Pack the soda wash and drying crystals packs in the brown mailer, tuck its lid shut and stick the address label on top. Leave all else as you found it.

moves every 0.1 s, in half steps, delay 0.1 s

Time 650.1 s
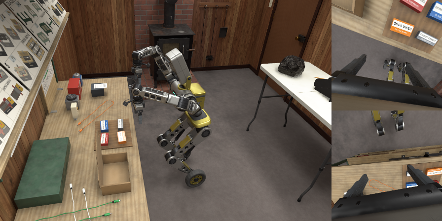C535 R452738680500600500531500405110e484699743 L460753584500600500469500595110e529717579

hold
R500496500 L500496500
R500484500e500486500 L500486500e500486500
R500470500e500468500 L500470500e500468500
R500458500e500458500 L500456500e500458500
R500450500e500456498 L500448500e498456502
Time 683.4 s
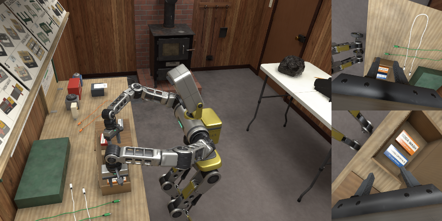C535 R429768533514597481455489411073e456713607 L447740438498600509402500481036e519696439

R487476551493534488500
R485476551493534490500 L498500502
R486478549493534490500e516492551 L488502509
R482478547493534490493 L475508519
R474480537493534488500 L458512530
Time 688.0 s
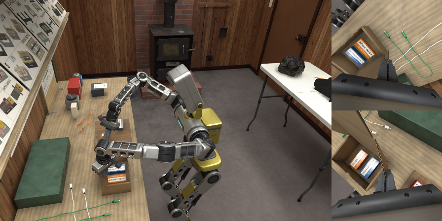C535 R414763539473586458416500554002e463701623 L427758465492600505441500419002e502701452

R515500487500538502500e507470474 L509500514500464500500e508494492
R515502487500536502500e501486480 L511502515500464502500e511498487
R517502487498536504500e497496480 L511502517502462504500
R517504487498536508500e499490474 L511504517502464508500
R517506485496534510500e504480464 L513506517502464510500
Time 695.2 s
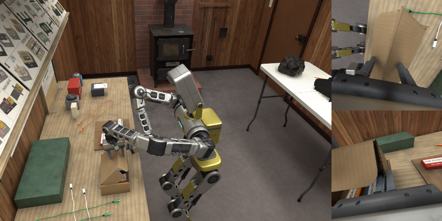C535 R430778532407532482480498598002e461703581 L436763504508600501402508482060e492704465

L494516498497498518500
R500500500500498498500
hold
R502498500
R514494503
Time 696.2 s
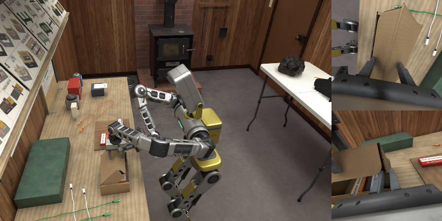C535 R439774534407532481479499598016e463700581 L435765504496600500402496481059e495703462

R509494514502496492500
R489498525505492486500
R474498537505488480500
R472498543505486474500e500480628
R476498539505486476500e500498630
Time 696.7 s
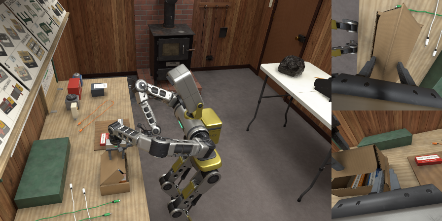C535 R440772539412541477474498596016e463695592 L435766504496600500402496481059e495703462

R483498529505488484500e503510602
R491498514502494492500e503508554
hold
hold
R498502500
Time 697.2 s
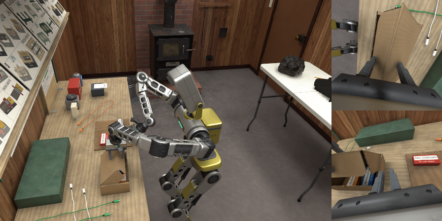C535 R437771545420553471466499594016e464695613 L435766504496600500402496481059e495703462

R498502504500500498503 L498506496498500502493
R493500520498502494500e502510540 L502516496495500516500
R488496541494504490510e510528581 L508528494494500532490
R481494567491508486500e526546627 L512532495492500538500
R474492587487510479507e550564655 L512534497492500538500e525478481
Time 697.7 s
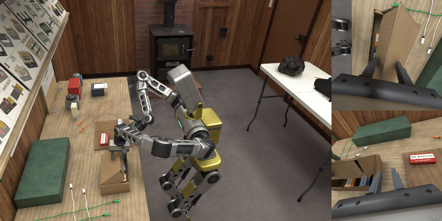C535 R435771552422556472468504595026e464698622 L436769504480598496404480482051e497701458

R471492599485512477500e574574662 L508532500494500538500
R471492603485512477508e589582639 L506532500494500536504
R469492605485512475500e598582615 L508530500495500526500
R471490605483512475506e598576587 L512528503497500516507
R473490605483514477500 L512520503500500498500
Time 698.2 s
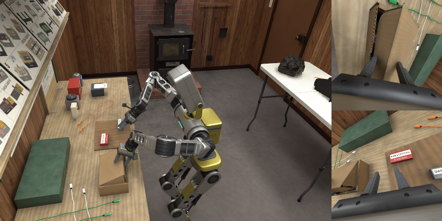C535 R427769579433568471481523596048e484718660 L439777504452587491414451484059e502697456

R475492607483516479504 L514510503503500480504
R479492607483518483500 L514504503505500470500
R483494607481522485500 L516504505508500464503
R487494605479526487500 L516508505508500464500
R491496606478528491500e560550511 L514512505506500464500
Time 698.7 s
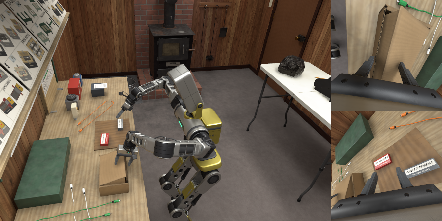C535 R421766607440574469503541591051e506733672 L442779505471596495406470482068e500699456

R495498600480530493500 L512514503506500464500
R499500594480530495503 L510516502508502464500
R500500590480532497500 L508520502508502466500
R502500590480532497500 L506522502505500470500
R501500592480532497500e534532496 L504520502503500482500
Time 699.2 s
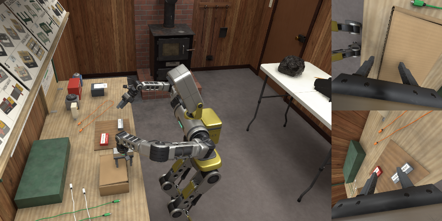C535 R421766633435571472529557576054e521744674 L445783506501600501402502482068e495706458

R501500592480532499500e528532493 L502518500
R500498590480532499500e524522495 L502512500
R500500586482530497500e518514497
R501500570486524497500
R499500552488518499500 L502510500
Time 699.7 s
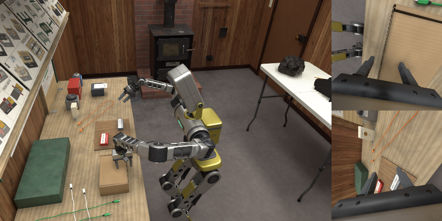C535 R421766658429568478549569554054e528750673 L445784506505600501402505482068e493709459

R499500528494510500500
hold
hold
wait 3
R498500498
hold
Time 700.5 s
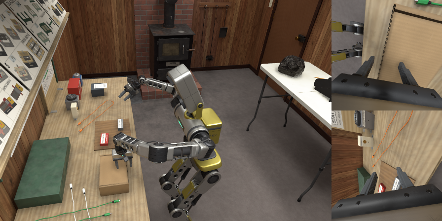C535 R421765662428567480552570548054e529751672 L445784506505600501402505482068e494709459

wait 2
L502494500
L502474500
R498500500 L500448500
L500432500e512466505
L498440500
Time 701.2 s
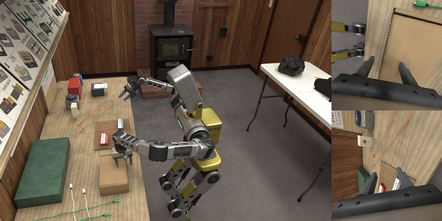C535 R421765662428567480553570548054e529751673 L445779506506600501402507482068e494707459

L500458500
L500480500
hold
hold
hold
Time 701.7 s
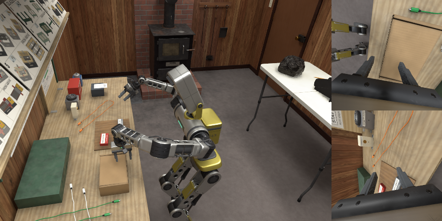C535 R421765662428567480553570548054e529751673 L445769506507600501402507482068e496702460

L500500500 B500500499
B500500494
B500500487
B500500480
R502500502 B500500473
B500500467
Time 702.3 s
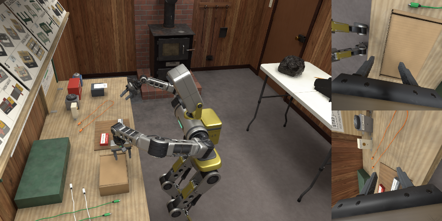C535 R425765667428567483554570546054e533751673 L443769510507600501401507486068e493702462

L500500502 B500500461
B500500455
B500500448
R502500502 B500500443
B500500438
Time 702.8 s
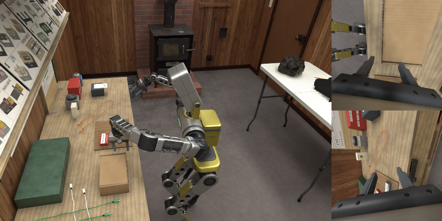C535 R445765686426567494561570537054e553751675 L438769527507600500400507501068e480702472

B500500434
L500500502 B500500430
R500502500500502500500 B500500426
B500500423
B500500420
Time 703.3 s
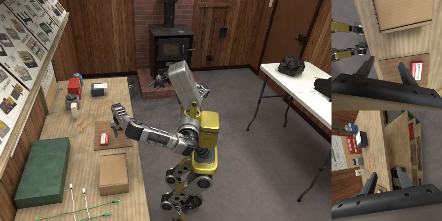C535 R483765709427567513568570520054e585751671 L437769558507600498404507526068e463702494

B500500418
B500500417
R502500500 B500500416
B500500415
B500500415
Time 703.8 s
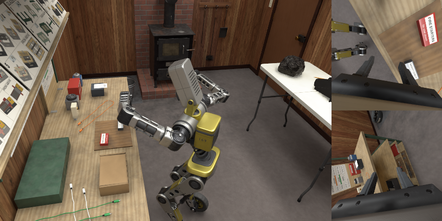C535 R535766723435567535571571498054e620751656 L444769593506600496416507554068e450702524

B500500416
B500500417
B500500419
B500500421
B500500424
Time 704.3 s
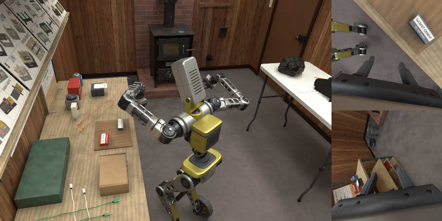C535 R590766720449567554567571476054e650751630 L463769625504600495437507578068e447702558

B500500427
R498500500 B500500431
B500500436
B500500440
R500500502 B500500445
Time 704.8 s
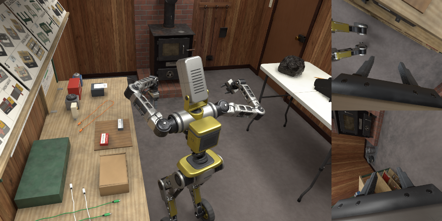C535 R634766704465567566558571459054e668751601 L487769646503600494460507592068e453702586

R500500502 B500500451
L498500500 B500500457
R498500500 B500500463
B500500469
R498500502 B500500476
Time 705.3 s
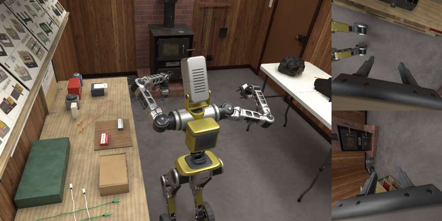C535 R660766688477567571550571450054e675751580 L505769657502600493477507597068e461702603

B500500483
R498500502500498500500 L498500498 B500500490
B501500496
L498500500 B508500499
B521500500
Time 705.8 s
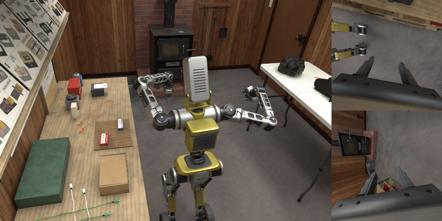C535 R667766682481567572547571447054e677751574 L511769659501600493483507598068e464702609

B535500500
L500504504498500500500 B547500499
L500502502 B555500499
B560500499
B561500499
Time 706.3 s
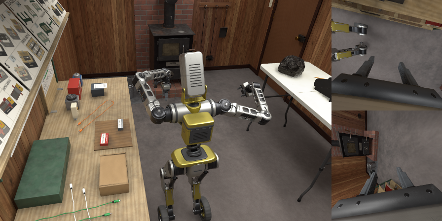C535 R663765701481567572547571447054e672751593 L506769678501600493483507598068e459702628

B559500499
B553500500
B545500500
B533500499
B520500499
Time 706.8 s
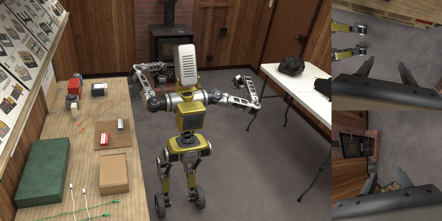C535 R655766730481567572547570447054e664751622 L499770708501600493483507598068e452702657

B507500501
B500500505
B498500511
B500500518
B501500525
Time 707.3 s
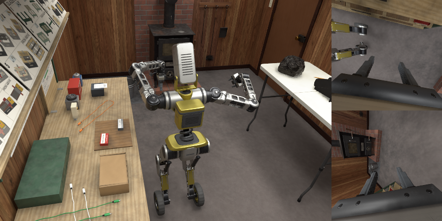C535 R653766736480567572548571448054e663751628 L496769712501600493482507598068e450702661

R498500502 L498500500 B501500531
B500500538
B500500544
R498500500 B500500550
B500500555
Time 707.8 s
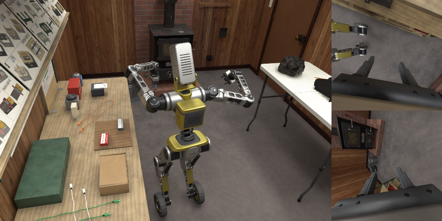C535 R635766750471567569554571454054e659751644 L482769705502600493470507595068e443702649

L498500500 B500500560
B500500565
B500500569
R498500500 B500500573
B500500577
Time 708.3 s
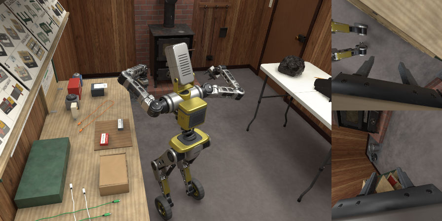C535 R598766767456567560563571468054e646750670 L460769689504600494449507586068e435702625

B500500580
B500500581
L500500498 B500500583
B500500584
B500500585
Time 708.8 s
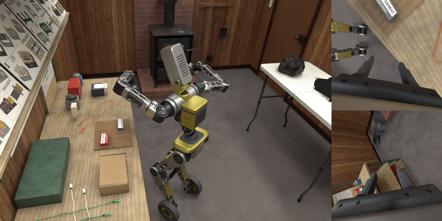C535 R546766777440567544570571488054e622750698 L438769661505600495426507566068e433702593

B500500585
B500500584
B500500583
B500500581
B500500579
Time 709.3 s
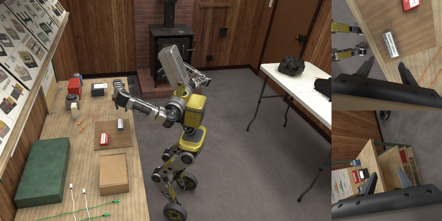C535 R491766770429567523570570511054e588750719 L425769626507600497408507540068e442702560

B500500576
B500500573
B500500569
B500500565
L500500502 B500500560
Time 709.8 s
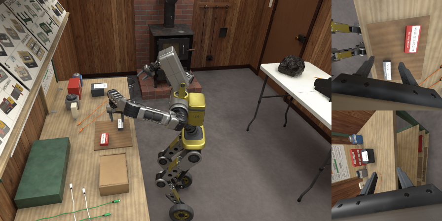C535 R447766750426567503564570530054e553750728 L423769593507600499401507512068e458702534

B500500555
R500500502 B500500549
B500500543
R502500502 B500500537
B500500531
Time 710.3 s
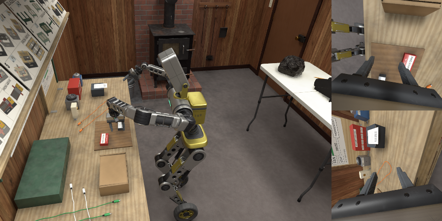C535 R419766728427567488557570542054e528750728 L428769570507600501401507492068e474702519

B500500525
L500500502 B500500518
R502500502 B500500510
hold
hold
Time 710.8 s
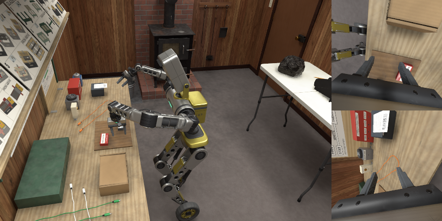C535 R410766718428567482553570547054e518750726 L431769561507600501402507484068e481702514

hold
hold
R489502513498504502500
R475504529494510506500
R460506546492518510500
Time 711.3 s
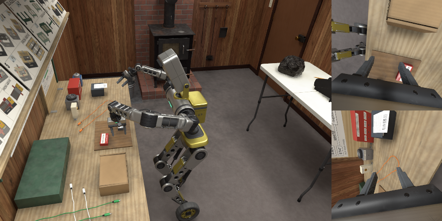C535 R409766719427566482554571546054e518750726 L431769561507600501402507484068e481702514

R449508560487522511500
R441508569485524511500e464488502
R438508575485528513500e458486502
R436508575485528515500
R438512571487526513500
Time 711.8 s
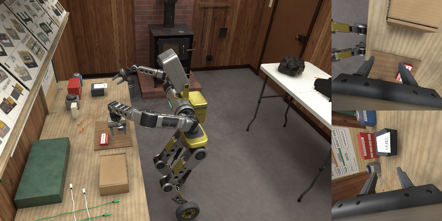C535 R395768735418557490553581526054e510747727 L431770561507600501402507484068e481702514

R441524557489522511500e448448499
R448538539492514508500e442444495
R461542522498508504500e448456491
R475532511
R490518502
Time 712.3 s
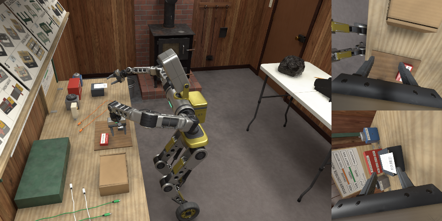C535 R381775748413549499549587510054e496735726 L431770561507600501402507484068e481702514

R496508500
hold
hold
R490506502
R478512501
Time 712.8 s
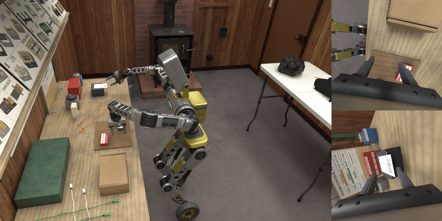C535 R379778748413549500549587511054e493733725 L431769561507600501402507484068e481702514

R470516501
R468518500e453500480 Le500500500
R468516500
R474516501
R486508499
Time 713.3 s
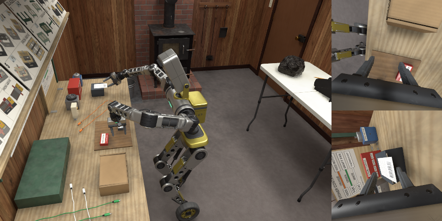C535 R372782749413549500549586511054e482731721 L431769561507600501402507484068e481702514

R496504500
hold
R500500500500500500460
R500500500500500500460
R500498500500500500461
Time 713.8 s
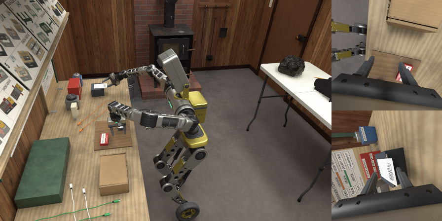C535 R370783749413549500549586511039e479732720 L431769561507600501402507484068e481702514

hold
hold
hold
hold
hold
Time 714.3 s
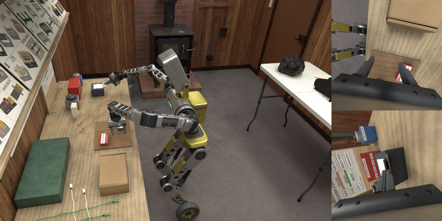C535 R370783749413549500549586511000e479732720 L431769561507600501402507484068e481702514

hold
R502502502
hold
hold
R508482504
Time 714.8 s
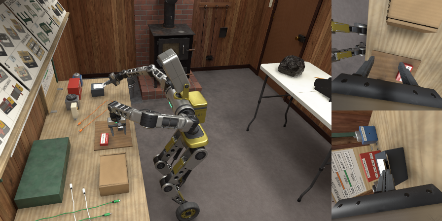C535 R370783749413549499549587511000e479732720 L431769561507600501402507484068e481702514

R514460503
R516442497e541490522
R513434483e543502520
R512432469500498500500
R510430454500496500500
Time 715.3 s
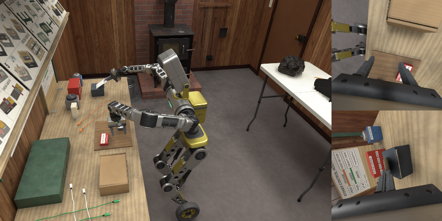C535 R373770747413549499549587511000e487730723 L431770561507600501402507484068e481702514

R511442436500490500500
R514464413498480500500
R517486393498472500500
R520496385498468502500
R520502383498466502500
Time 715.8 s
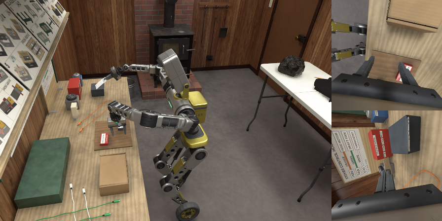C535 R377759724414549485546587518000e496734726 L431769561507600501402507484068e481703514

R520504383498464502500
R520502383498464502500
R522502383498464500500
R522502383498464500500
R522502383498464502500
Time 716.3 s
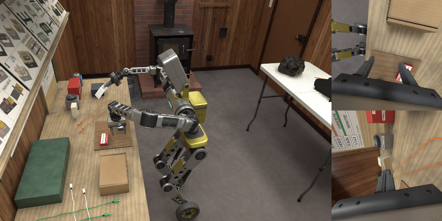C535 R383760693423548457538588530000e497734726 L431769561507600501402507484068e481703514

R522502383498466502500
R524502385498466500500
R524500385498464500500 L500500490500494500496
R524502385498464502500 L501500472500484500500
R526502385498466502500 L500498452500474500494
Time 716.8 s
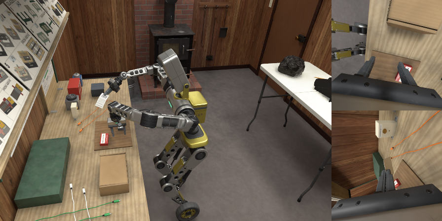C535 R389760662441546434525589539000e490731724 L431769560507600501402507481064e481702514

R526500387498468502500e451476476 L501498440498468502500
R525500389498468500500 L503498436498464502494
R525500389498472500500 L501498436498462502500
R527504389498474500500 L501498436498462500494
R527502391498476502500 L501498438498464500500
